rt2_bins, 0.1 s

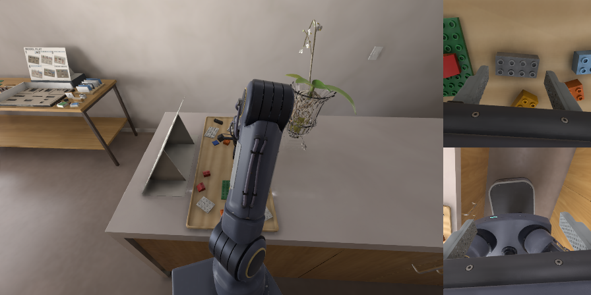R 369 -77 446, 0 0 -100, 0 -100 0, 110. L 200 583 59, 0 0 -100, 45 89 0, 73. Base. Head 76 44. Camera -8 81 678, 17 70 -70, 97 -24 0

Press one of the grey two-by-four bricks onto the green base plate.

0 128 128 128 128 128 128 0 128 128 122 128 127 129 85 128 128 128 128 128
